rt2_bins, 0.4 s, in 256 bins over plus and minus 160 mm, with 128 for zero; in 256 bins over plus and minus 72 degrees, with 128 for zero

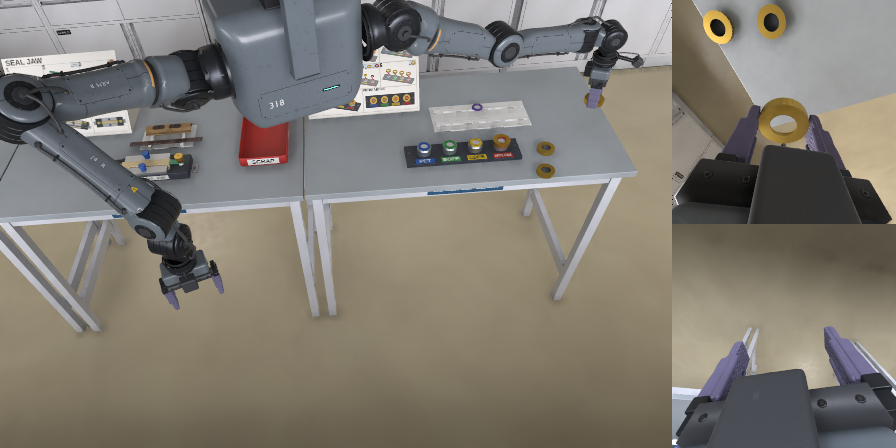R 323 -382 258, 0 0 -100, 0 -100 0, 94. L 91 919 214, 8 5 -100, -63 78 -1, 57. Base. Camera 1060 -261 1265, -61 19 -77, 37 93 -6

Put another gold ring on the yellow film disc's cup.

0 128 128 128 128 128 128 0 108 80 111 127 129 153 123 128 128 128
